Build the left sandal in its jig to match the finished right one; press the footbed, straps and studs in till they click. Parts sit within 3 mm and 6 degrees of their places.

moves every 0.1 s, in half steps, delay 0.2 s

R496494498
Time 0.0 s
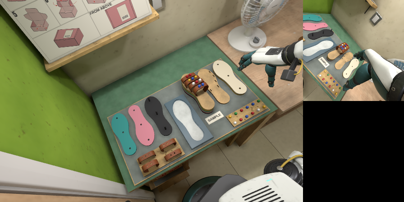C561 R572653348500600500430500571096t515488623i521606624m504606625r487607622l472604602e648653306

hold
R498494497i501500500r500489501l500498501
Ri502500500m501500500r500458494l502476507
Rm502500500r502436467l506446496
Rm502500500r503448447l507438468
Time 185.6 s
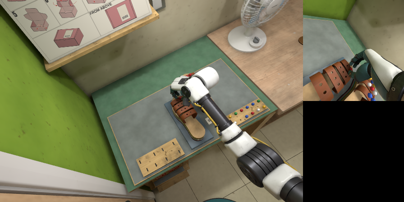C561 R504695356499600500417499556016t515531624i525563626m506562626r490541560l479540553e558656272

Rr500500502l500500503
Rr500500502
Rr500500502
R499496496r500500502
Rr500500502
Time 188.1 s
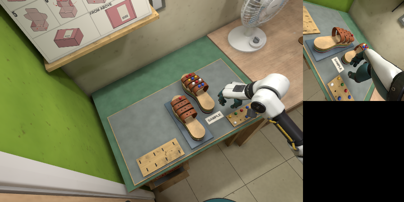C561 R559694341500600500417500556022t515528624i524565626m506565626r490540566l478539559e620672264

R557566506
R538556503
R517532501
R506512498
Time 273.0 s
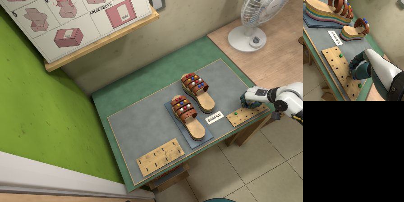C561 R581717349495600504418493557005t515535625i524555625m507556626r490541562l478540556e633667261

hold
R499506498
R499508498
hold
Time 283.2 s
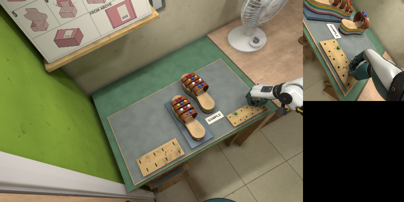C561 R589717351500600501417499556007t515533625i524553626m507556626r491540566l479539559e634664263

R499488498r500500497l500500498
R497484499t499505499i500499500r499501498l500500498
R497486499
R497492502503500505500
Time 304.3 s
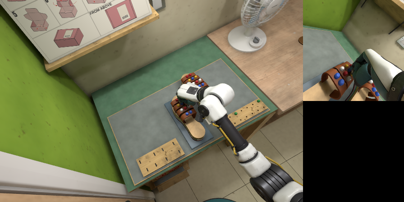C561 R506693348478596516420473554000t521544580i517548624m506543575r490540566l478539560e570674260

hold
R501524494i500501500
R501524494i500502501
hold
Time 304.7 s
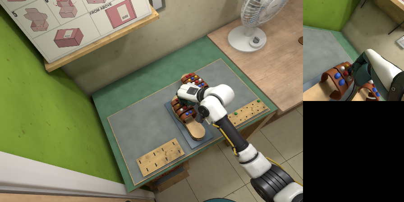C561 R506693348478596516421472554000t521544580i517546624m506543575r490540566l478539560e570674260

hold
R501498494i499503501
R502476496
R513474506
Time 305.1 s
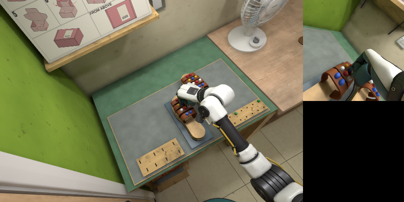C561 R506693348478596516421472554000t521544580i518547624m506543575r490540566l478539560e570674260

R525482512
R524498508i500499500
R513506501
R502510496
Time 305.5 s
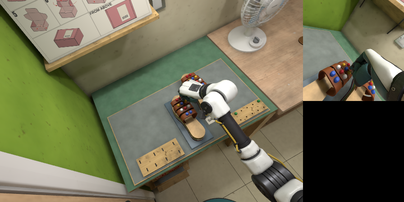C561 R510691350479597515420474554000t521544580i517549625m506543575r490540566l478539560e572674262

R498512497
R498512497
R501514497i500499500
R501520497
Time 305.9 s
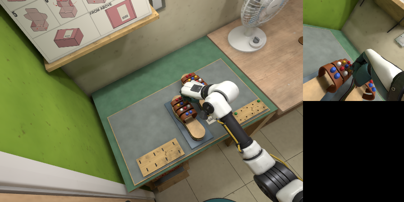C561 R510693350479596515420474554000t521544580i517547624m506543575r490540566l478539560e573674262

R501524497i500501500
R502526496
hold
hold
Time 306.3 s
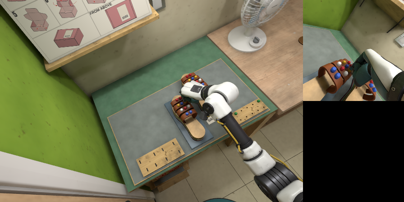C561 R510693350478596516421472554000t521544580i518546624m506543575r490540566l478539560e573674262

hold
R501496494
R499474498
R486474514i499503501
R473486528i499502501
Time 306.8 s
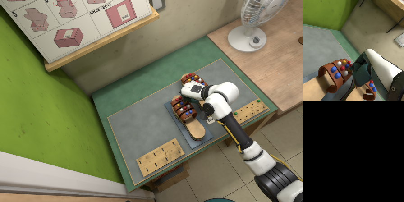C561 R510693350479597515420474554000t521544580i518546624m506543575r490540566l478539560e573674262

R470506527i500502501
R477516520
R488516511
R497512502
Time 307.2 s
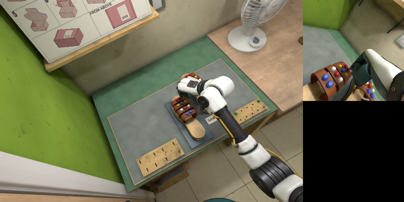C561 R505692355479597515420474554000t521544580i517548625m506543575r490540566l478539560e568668266

R501508497
R501510497
R499512498
R499514498
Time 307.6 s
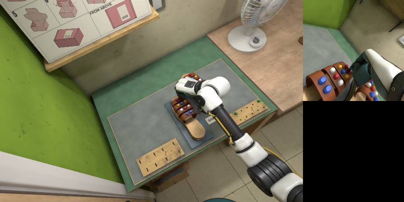C561 R505695356479597515420474554000t521544580i518548625m506543575r490540566l478539560e568668266

R499520496i499501500
R501524494
R502524496
hold
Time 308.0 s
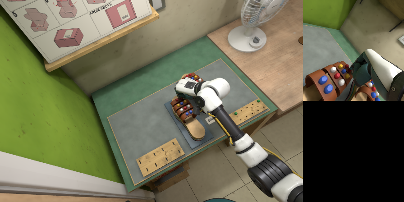C561 R504696357478596516420473554000t521544580i517546624m506543575r490540566l478539560e567668266

R502522496
Ri499503501
hold
R501508494i499504501
R501482494i499504501
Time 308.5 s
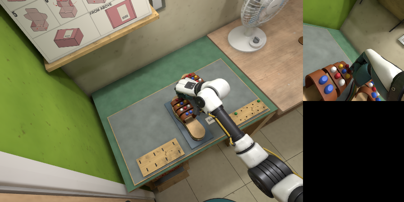C561 R504696357478596516421472554000t521544580i518546624m506543575r490540566l478539560e568668266

R493472493i499504501
R477476487i499504501
R472492480i500502501
R483504485
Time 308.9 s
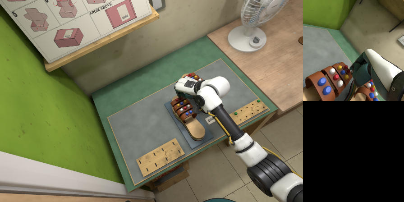C561 R503693356479597515420474554000t521544580i517547624m506543575r490540566l478539560e566668266

R496508493
R502510499
R502512499
R501512497i500499500
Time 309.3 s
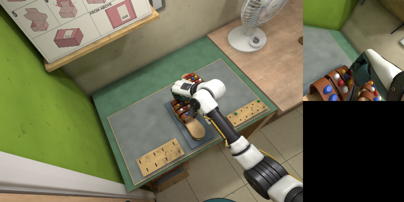C561 R501695354479597515420474554000t521544580i517548625m506543575r490540566l478539560e565668265

R499516496
R499522496
R501524497
R502524496i499501500
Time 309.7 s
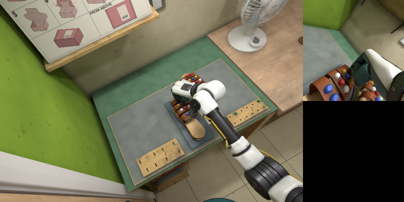C561 R500696354478596516421473554000t521544580i518547624m506543575r490540566l478539560e565668265

hold
hold
R504490495
R506458494i499503501
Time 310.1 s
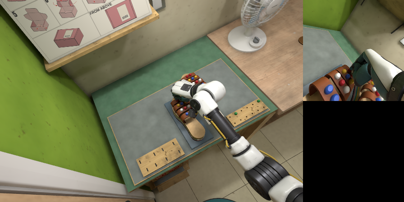C561 R500696355478596516421472554000t521544580i518546624m506543575r490540566l478539560e565668265

R509422489i499503501
R520400480i500502501
R544412458
R565436442
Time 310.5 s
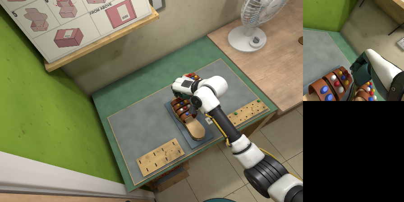C561 R502687354479597515420474554000t521544580i517548625m506543575r490540566l478539560e565668265

R578452434
R580456432
R580460432
R579460431
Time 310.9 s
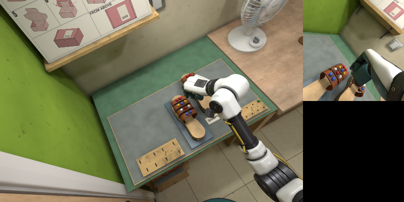C561 R515674343479596516420473555000t521544580i517548625m506543575r490540566l478539560e573673263

R580460432
R578460434
R566466444
R548472456
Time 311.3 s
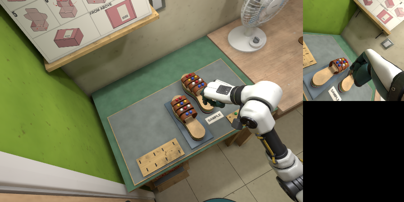C561 R533666329479596516420473555000t521544580i517548625m506543575r490540566l478539560e597679261

R524484475
hold
R497498495
hold
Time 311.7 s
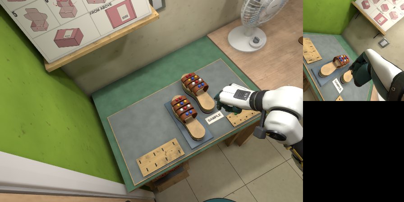C561 R540663323479597515420474554000t521544580i517548625m506543575r490540566l478539560e610676262

hold
hold
hold
hold
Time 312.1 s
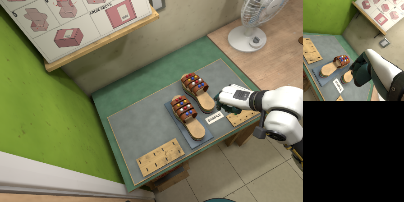C561 R539663323479597515420474554000t521544580i517548625m506543575r490540566l478539560e610676262

hold
hold
hold
hold
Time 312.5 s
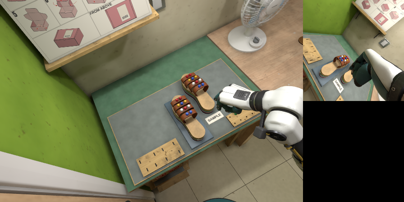C561 R539663323479597515420474554000t521544580i517548625m506543575r490540566l478539560e610676262

hold
hold
hold
hold
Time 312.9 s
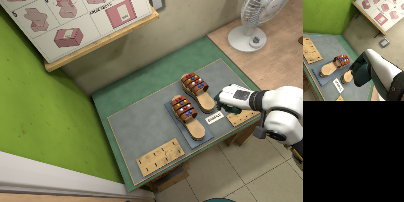C561 R539663323479597515420474554000t521544580i517548625m506543575r490540566l478539560e610676262

done
